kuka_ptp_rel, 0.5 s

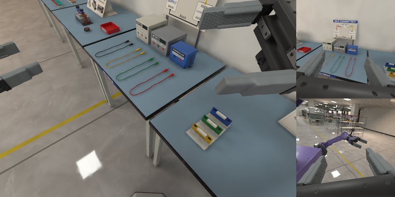R joints 105 78 117 129 159 54 -74, 292 -80 528, -9 99 -7, 95 10 30, 94. L joints 131 122 82 138 108 47 -41, 417 328 417, 83 -56 -7, -56 -81 -16, 94. Torso joints 736. Base. Head 2 51. Camera 126 3 627, 63 2 -77, 4 -100 0

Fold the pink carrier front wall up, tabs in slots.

L: PTP_REL {A1 0.02, A2 0.05, A3 0.04, A4 0.04, A5 0.00, A6 0.04, A7 0.00}
SET_base({forward 0.0, left 0.0, turn_left -17.89})
